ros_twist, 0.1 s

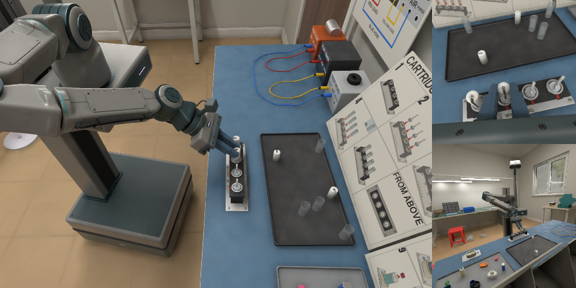R 540 -122 90, 76 4 -65, 5 -100 0, 17. Base. Camera 617 -579 652, -17 63 -76, 97 22 -4

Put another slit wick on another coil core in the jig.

twist: {linear: {x: 0.001, y: 0.001, z: -0.013}, angular: {x: 0.00, y: 0.00, z: 0.00}}
gripper: {position: 0.000}
cmd_vel: {linear: {x: 0.000, y: 0.000}, angular: {z: 0.00}}
